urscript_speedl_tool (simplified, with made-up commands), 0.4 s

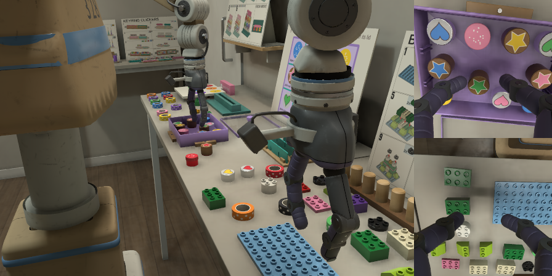R 109 245 368, 0 100 0, -26 0 96, 43, tips 0 -30 146, 0 29 146. L -41 313 1063, 1 100 0, -40 0 92, 37, tips 0 27 146, 0 -27 147. Base. Camera 363, -2 33 94, 100 5 0

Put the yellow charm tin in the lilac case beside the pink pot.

right: speedl(in_tool([0.000, 0.000, 0.000, 0.00, 0.00, 0.00]), a=5)
right: rq_move(168)
right: set_thumb([0.000, 0.000, 0.000])
right: set_index([0.000, 0.000, 0.000])
left: speedl(in_tool([0.019, 0.007, -0.003, -0.01, 0.00, 0.87]), a=5)
left: rq_move(179)
left: set_thumb([0.000, 0.000, 0.000])
left: set_index([0.000, 0.000, 0.000])
set_base([0.000, 0.000, 0.000])
